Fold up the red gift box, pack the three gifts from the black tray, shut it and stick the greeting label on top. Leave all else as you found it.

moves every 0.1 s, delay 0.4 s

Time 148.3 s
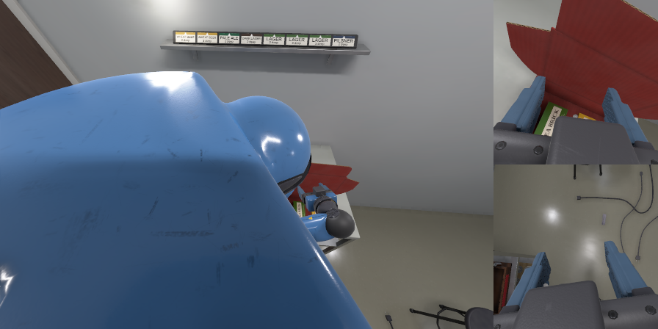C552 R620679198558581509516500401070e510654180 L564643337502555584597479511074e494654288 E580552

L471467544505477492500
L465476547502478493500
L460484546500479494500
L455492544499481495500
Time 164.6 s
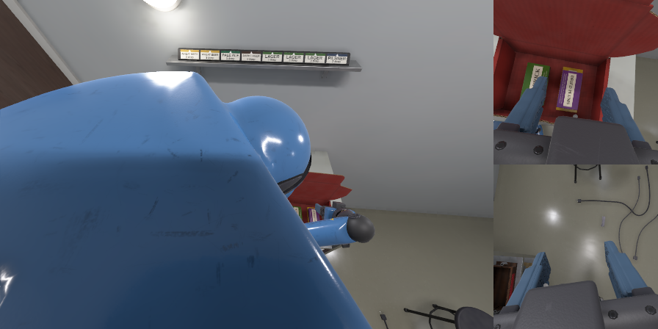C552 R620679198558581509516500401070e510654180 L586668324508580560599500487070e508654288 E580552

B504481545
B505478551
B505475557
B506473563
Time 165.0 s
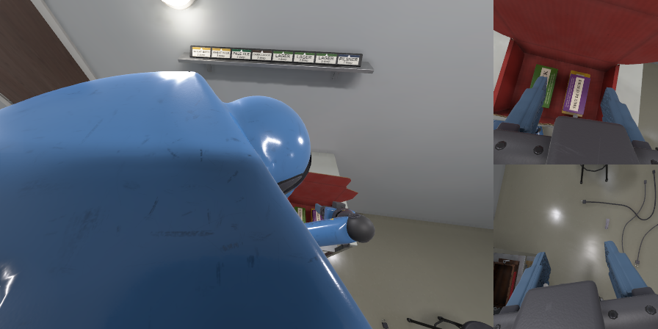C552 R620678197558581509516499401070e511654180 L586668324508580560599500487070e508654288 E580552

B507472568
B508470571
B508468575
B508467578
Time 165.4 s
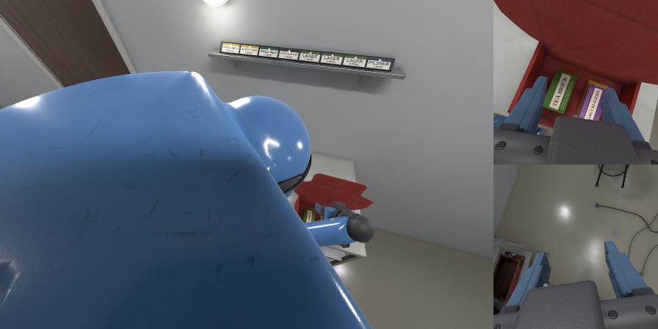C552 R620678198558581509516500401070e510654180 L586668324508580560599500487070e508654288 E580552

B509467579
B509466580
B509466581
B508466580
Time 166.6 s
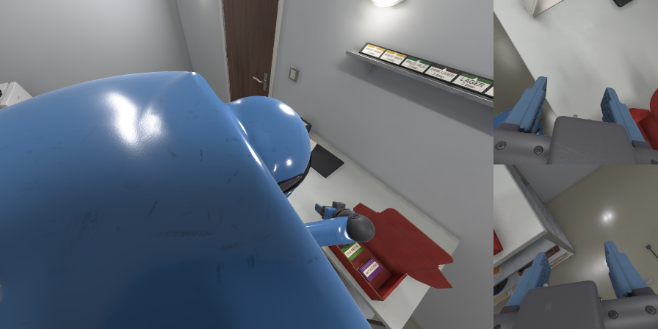C552 R620678198558581509516500401070e511654180 L586668324508580560599500487070e508654288 E580552

B504482542
B503485535
B502489527
B502492520
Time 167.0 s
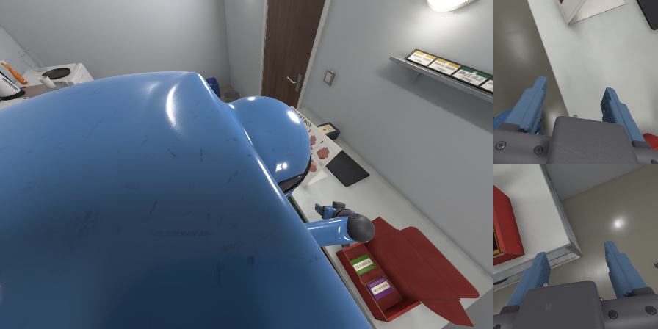C552 R620679198558581509516500401070e510654181 L585668324508580560599500487070e508654289 E580552

B501495512
hold
hold
hold
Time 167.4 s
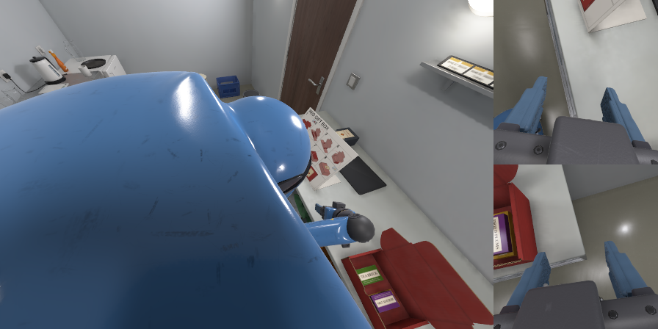C552 R620679198558581509516500401070e510654181 L585668324508580560599500487070e508654289 E580552

E493500
E473501
E444502
E413504
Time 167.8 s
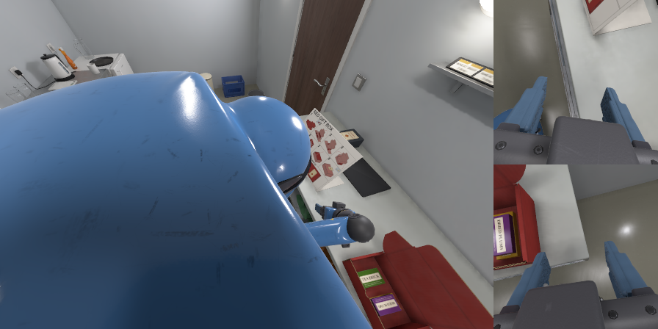C552 R620679198558581509516500401070e510654180 L586668324508580560599500487070e508654288 E580552

E385505
E363506
E350506
E345506
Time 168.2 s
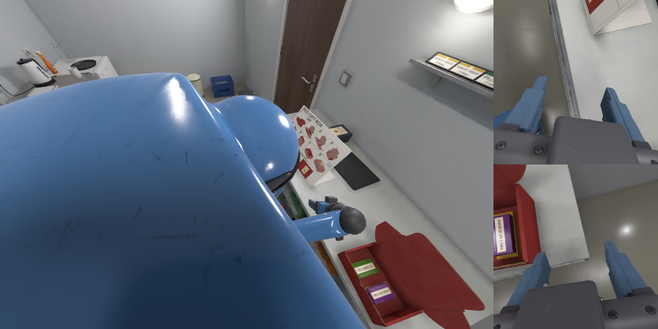C552 R623678210557581515526500403070e516653182 L576668332502580560600500497070e503654289 E574552

E350506
E364506
E385505
E414504
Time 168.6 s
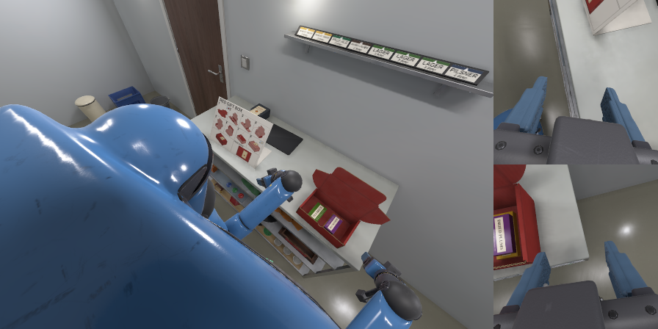C553 R617678279540581543573500432070e541653198 L512668358469580552586500551070e473654282 E542554

E447503
hold
hold
hold
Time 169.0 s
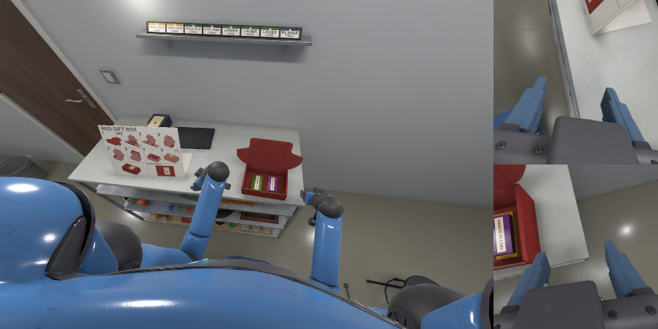C555 R568678338508581558599500488070e554653228 L437667342445580524540500591070e449653257 E507555

hold
hold
hold
R496499513498487501470 L502503510498513497470
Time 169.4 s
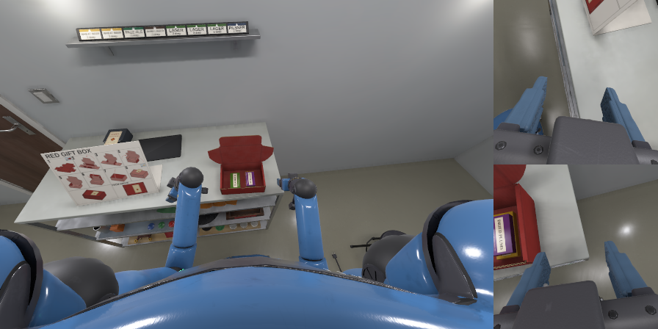C555 R548677349497581559600500506070e554652238 L419667329441580514523500597070e446653248 E496556

R492499527496474501500 L505505521496526495500
R492496532497470501500 L507506525496530495500
R493492531499470501500 L509505526497530495500
R496489529501470502500 L510503525498531496500
R497488527502470502500 L511500524499531497500
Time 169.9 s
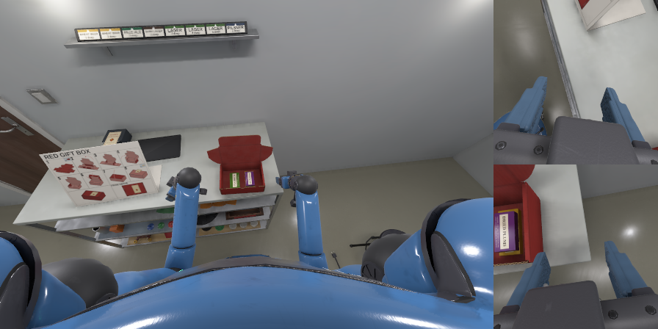C555 R547677354488582556598501520070e553653242 L419668332446582520536501593070e446653248 E496556

R498487527502470501500 L512499523500531497500
R498488527501471501500 L512499523501531498500
R499489527501471501500 L511499523502531498500
R499489528501470501500 L511498524502531498500
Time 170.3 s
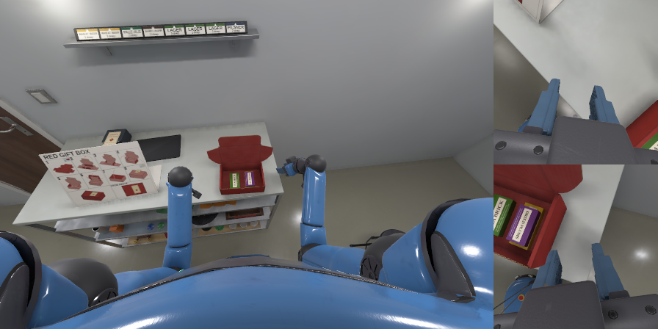C555 R544674366463582544579503562040e555652263 L423670342465586537575502566040e446653247 E496556

R498487527501470502500 L511498524501531499500
R496487524501471503500 L511498523501531499500
R487492519501473503500 L510499522501531499500
R479498513501476503500 L509499521501531499500
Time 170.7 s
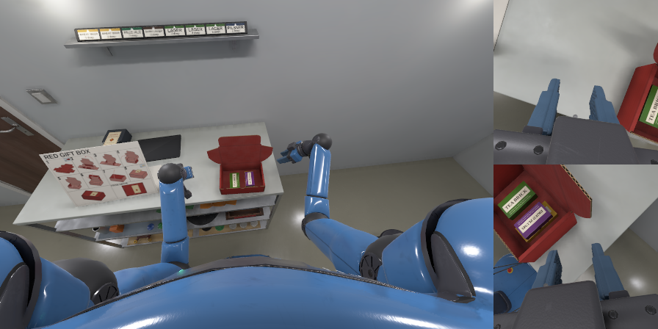C555 R543669379445580524543502590040e560645287 L428669353489586550597498524040e444653252 E496556

R484500506501486502500 L508499521501531499500
L507499520501531499500
L507497519501530499500
L507496519502530498500
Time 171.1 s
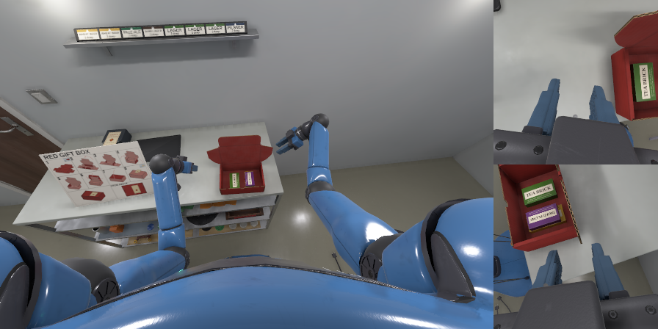C555 R538665389436577499500502600040e563631309 L433669363515586550597497477040e441651261 E496556

L507495518502531498500
L507494516502531498500
L509492515503530497500
L511491513503530495500
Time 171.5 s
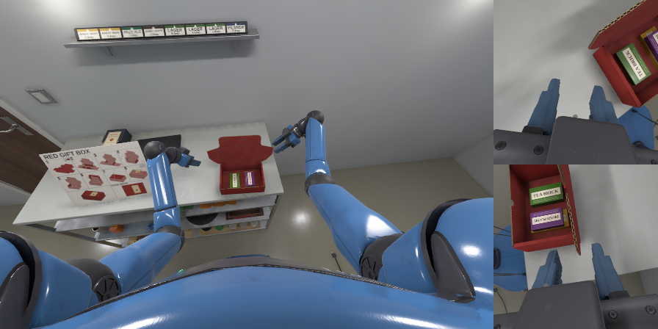C555 R536665390436576494492501600040e563626314 L437668373538584538576496435040e436646276 E496556

L518494511503529494500
L524498508504525494500
L517499504503514497500
L506499501501504500500
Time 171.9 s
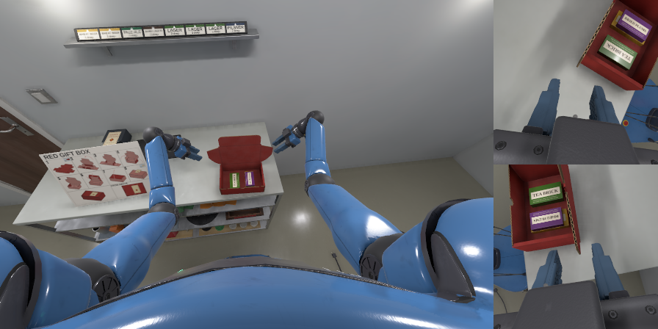C555 R536665390436577494493501600040e562626314 L440666380556581519537496407040e431637292 E496556

hold
L499500499500500500500
hold
hold
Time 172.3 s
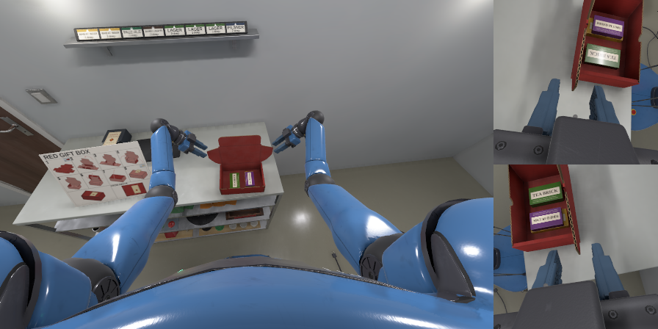C555 R536665390436576494493502600040e562626314 L448665383564577504508499400040e430628303 E496556

hold
hold
R500499500
R499499500
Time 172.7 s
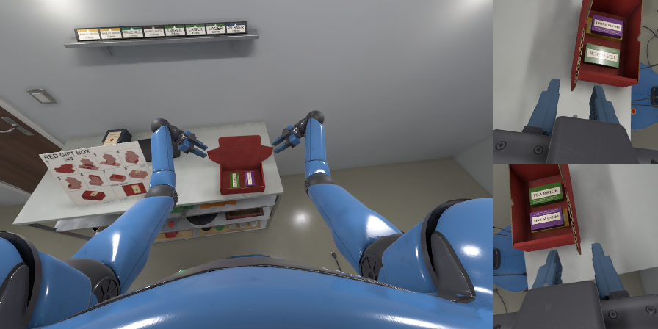C555 R536665390436577494493501600040e563626314 L448665383564577504507499400040e430628304 E496556

hold
hold
hold
hold
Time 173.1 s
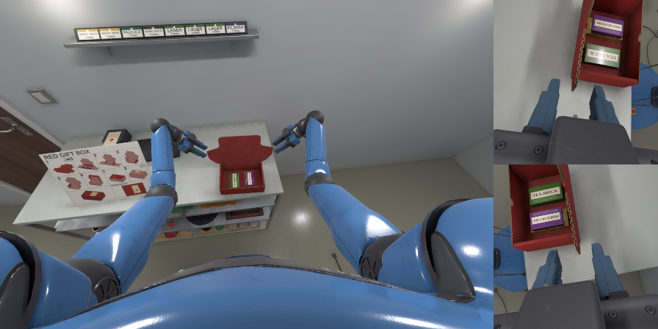C555 R536665390436576494493501600040e562626314 L447665383564577504507499400040e430628304 E496556

R493509500500499500494 L508508500500500500494
R486518499 L515517501
R484521498499499500500 L518521501499499500500
R485519499 L516519501
R491511500 L510511501
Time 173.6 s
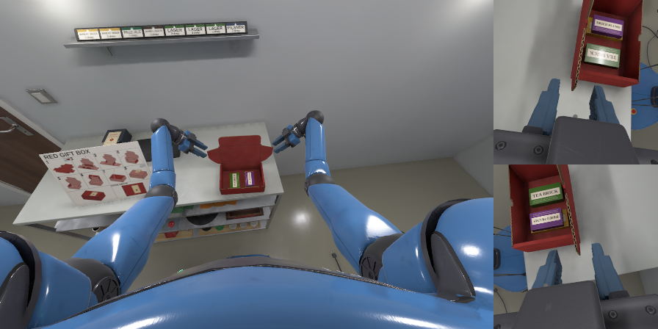C555 R536665390436577494493501600040e562626314 L448665383564577504507499400040e430628304 E496556

L503503500
R500500499
L500499499
hold
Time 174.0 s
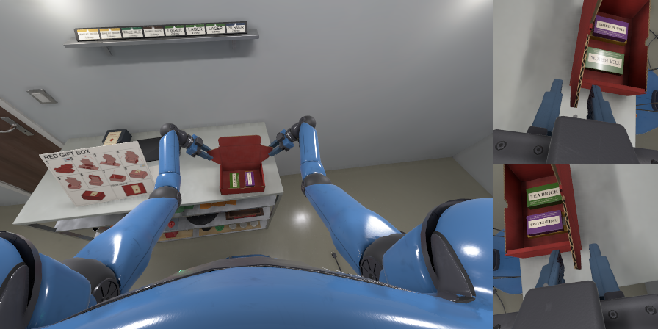C555 R529673390436576492491502600034e559626314 L454673384564577503508498400034e433629303 E496556

hold
hold
R500500500500500500466 L500500500500500500466
hold
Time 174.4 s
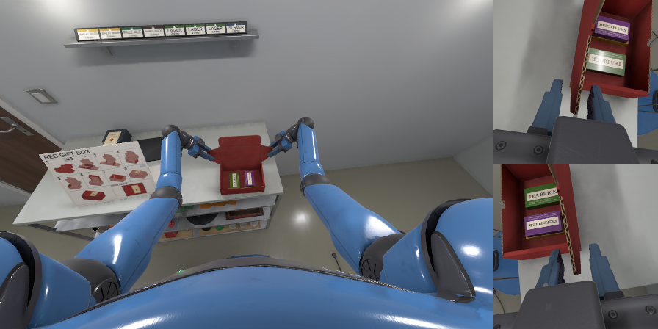C555 R529674389436576492491502600034e559626314 L455674384564577504508498400034e433629303 E496556

R500499499
hold
hold
hold
hold
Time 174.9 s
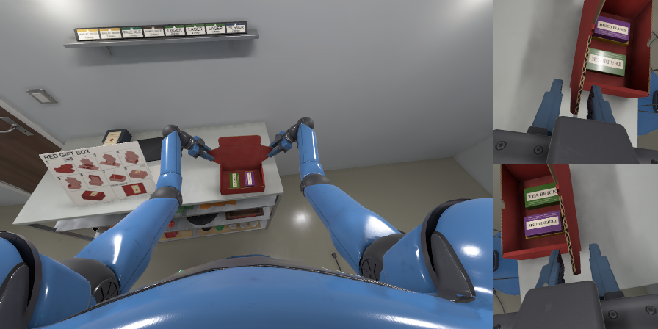C555 R529674389436576492491502600034e559626314 L455674384564577504508498400034e433629303 E496556

hold
hold
hold
hold
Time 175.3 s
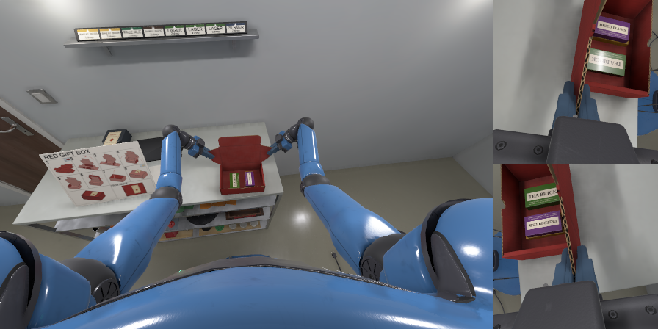C555 R529674389436576493491502600006e559627314 L455674384564577504508498400007e433629303 E496556

hold
L499499499
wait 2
R500500496500511499500 L501499495500488500500
R500500492500522499500 L502499491500475500500
R499500489500526499500 L503499488500471500500
R499500489500527499500 L504499489499472500500
R498500490500527499500 L506499491499472500500
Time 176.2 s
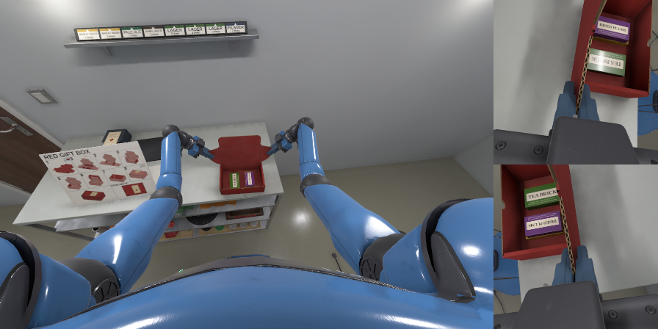C555 R529674389436576494494502600006e559627314 L455674383564577505511498401006e433629303 E496556

R496500492501527499500 L506500493500471501500
R495500493501526499500 L507500493500472501500
R494500493500526499500 L508500493500472500500
R493500493500527500500 L509500494500472500500
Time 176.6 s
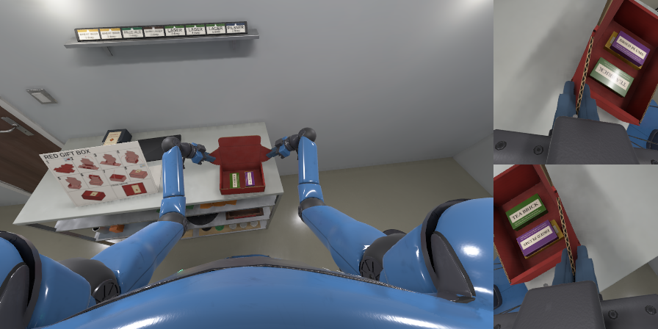C555 R528674386439577519533502594006e557640298 L457674380555577532552498414007e437642286 E496556

R493500493500526500500 L509499495500472501500
R492500494500526499500 L510500496500472501500
R492500495500526499500 L510500498500472500500
R491500497500526499500 L510500499500473500500
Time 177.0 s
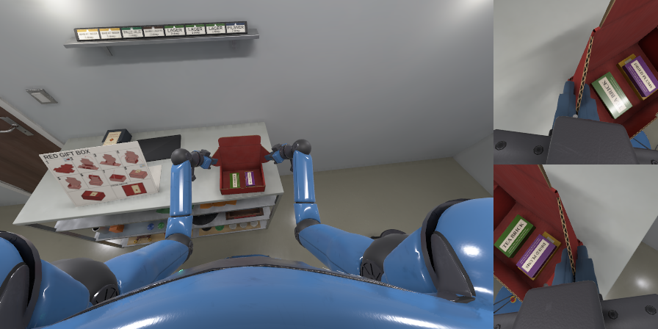C555 R526674382453578542568502573006e554648282 L460674376535578552584498445006e443649270 E496556

R491500498500526500500 L510500499501474501500
R491500498500526500500 L509502496505478500500
R492501497501525500500 L507504493511484500500
R494503493507518501500 L503509488520492501500
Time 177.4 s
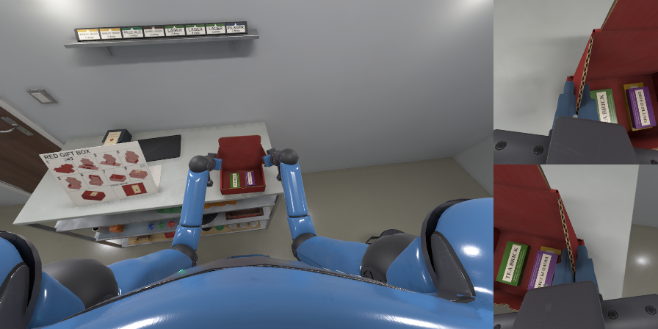C555 R523674379475578557592500540006e550651271 L464674375509578562599499486006e448651263 E496556

R497505489514510501500 L501513484526499502500
R500507487519504501500 L500515483525501503500
R502508486520500501500 L499516486523501503500
R503509489518499501500 L500516490520501503500
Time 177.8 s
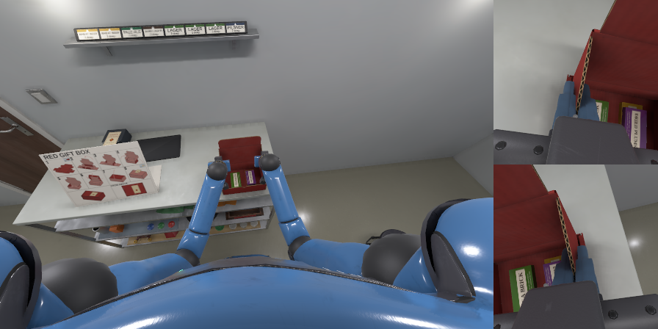C555 R519674378498576565600500503006e547651268 L467675372489570571599499516007e450652258 E496556

R503509493515499500500 L500515493516501503500
R502508495513500500500 L499514495513501503500
R501508494512500500500 L499514495512500502500
R501507494512500500500 L499512495509500501500
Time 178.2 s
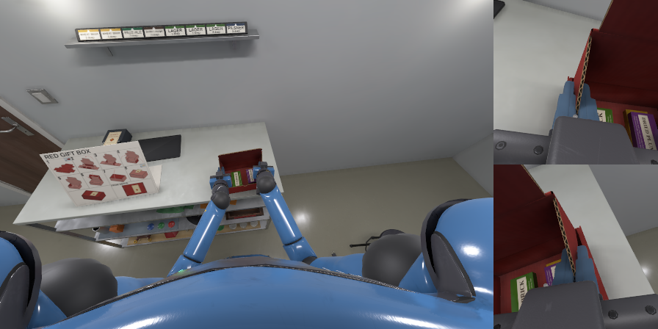C555 R519678373499554584600503499006e552653254 L467680367489537592599496514007e445653241 E496556

R501507495511500500500 L499509497504500501500
R501507496511500500500
R501508496512500500500
R500507496512499500500
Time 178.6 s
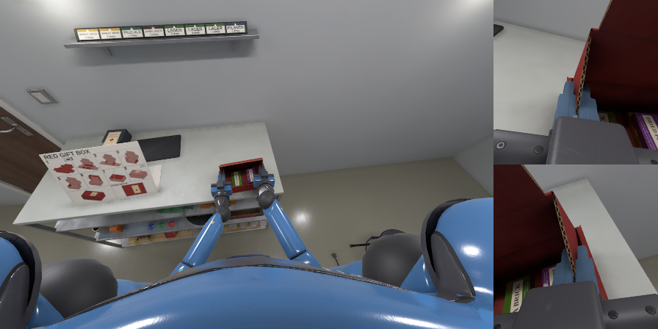C555 R520682370497535594600503502006e556653244 L468684364490515598599495511006e443653236 E496556

R499504498508499500500
R499500499504500501500
hold
hold
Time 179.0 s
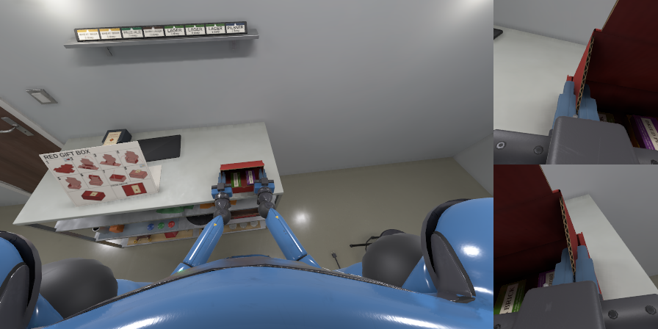C555 R520685368497519598600503503006e557653242 L468685364490513599599496511007e443653236 E496556

hold
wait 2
R499498500 L499501500
hold
hold
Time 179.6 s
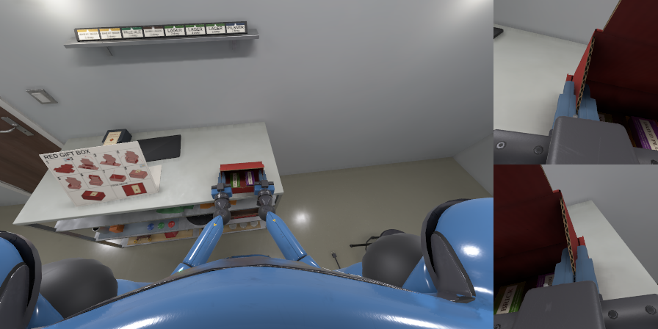C555 R520686368496515599600504504006e557653242 L467685364490513599599496511006e443653236 E496556

R500499500
hold
L499501501499500500540
L499501501499500500540
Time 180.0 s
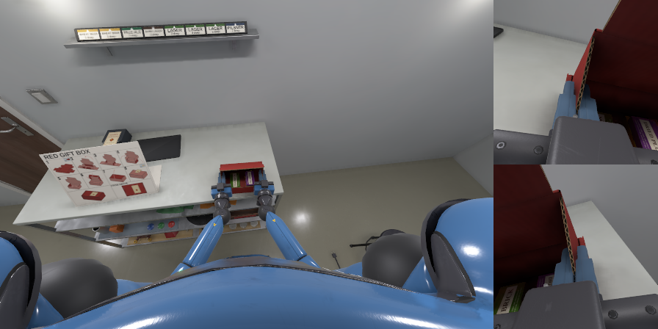C555 R520686368496514599600504503006e557653242 L467685364490513599599496511006e443653236 E496556

L499501500500500500540
L500501500500499500540
L500501500500499500540
L500500500500500500540
L500499500500500500540
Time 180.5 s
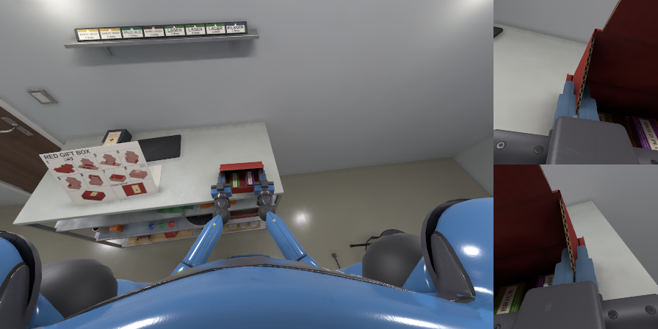C555 R520686368496514599600504504006e557653242 L467685364490514599599496510006e443653236 E496556

L500499500
hold
hold
hold
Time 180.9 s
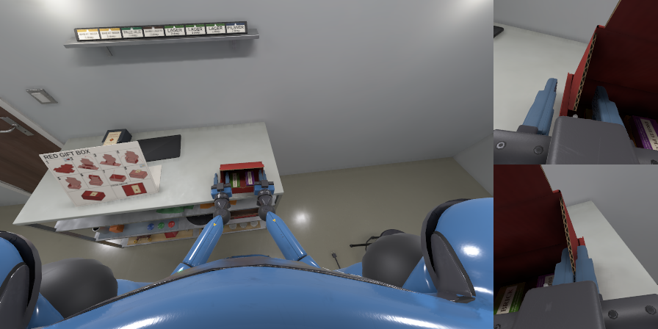C555 R520686368496514599600504504006e557653242 L467686364490514598599496511046e443653236 E496556

hold
L501499493
L502497480
L503490468499499502500
L504477463498498504500
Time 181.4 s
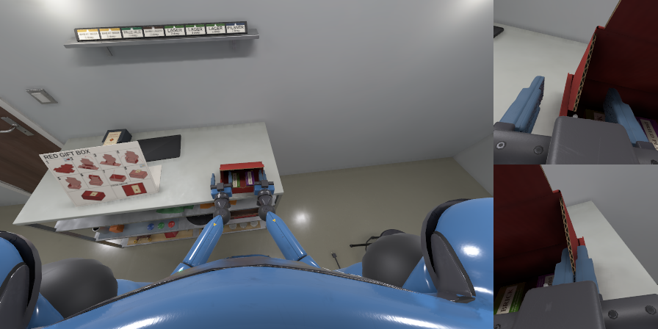C555 R520686368496514599600504504006e557653242 L467686364490514598599496511076e443653236 E496556

L505467468495498507500
L505462482491499511500
L505460492488500514500
L508463497485504515500
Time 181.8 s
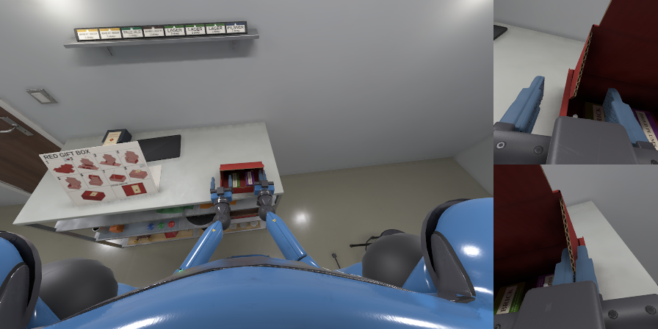C555 R520686368496514599600504504006e557653242 L468684356489514598599497512076e439652230 E496556

L511466498483508516500
L512470499483512518500
L514474500483515519500
L513478502484517520500
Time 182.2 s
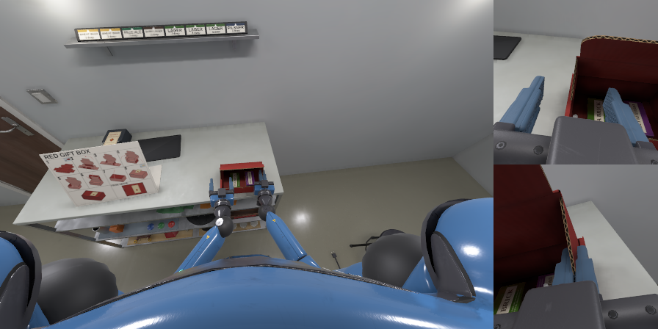C555 R520686368496514599600504503006e557653242 L470668346484525596598514513076e433651225 E496556

L512482505486518520500
L511486508487518520500
L510489511486519521500
L507491514486519521500
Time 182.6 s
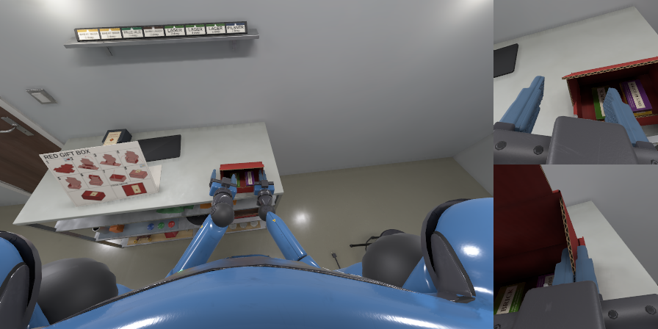C555 R520686368496514599600504504006e557653242 L475654345491546588591540489076e437652231 E496556

L506491516487519520500
L505491518486519519500
L503492520485519518500
L506499521486518517500
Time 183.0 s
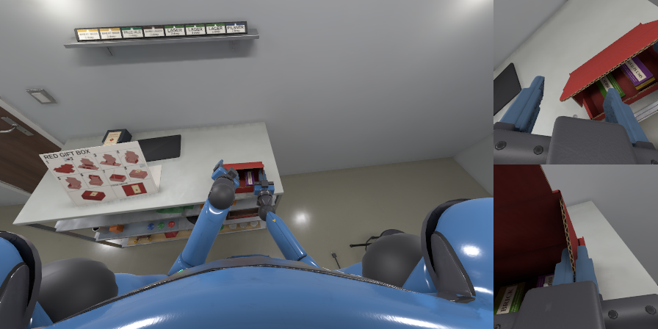C555 R520686368496514599600504504006e557653242 L480648349497562578567559455076e447653244 E496556

L510509520487517515500
L509510513490512511500
L504504505
hold
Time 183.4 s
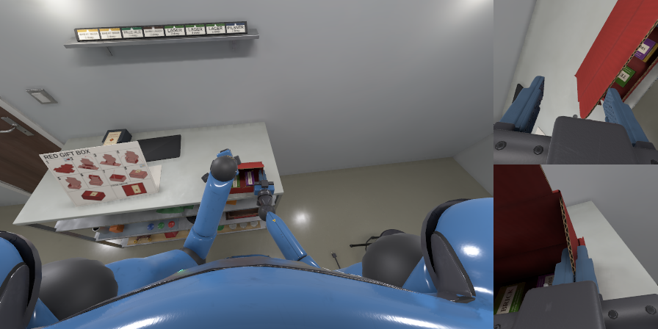C555 R520686368496514599600504504006e557653242 L483644356498577564531561427076e456650264 E496556

hold
hold
L500502500
L501508497502501500500
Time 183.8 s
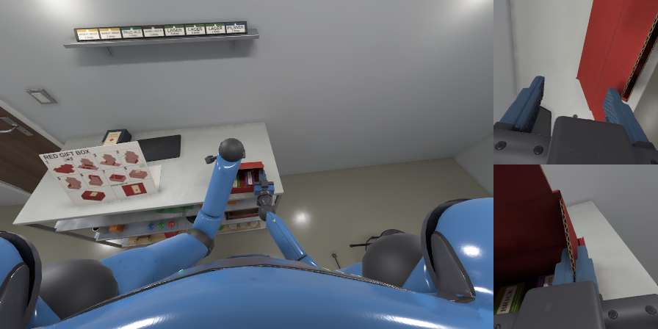C555 R520686367496514599600504504006e557653242 L486647362495585552508553415076e461646274 E496556

L501515494504501500500
L500519492505500500500
L500521492504500501500
L500524495503500501500
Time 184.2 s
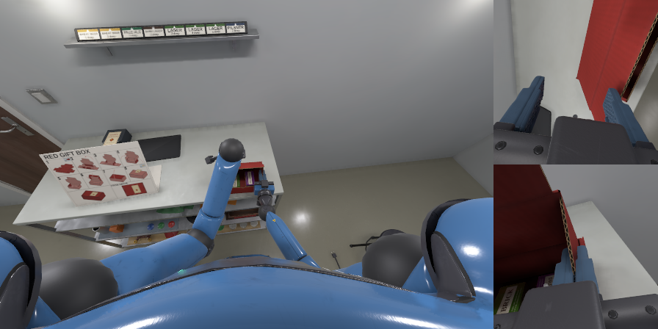C555 R520686368496514599600504504006e557653242 L486648362495585553508553416076e461646274 E496556

L500526500
L499526506
L499525510
L499521514
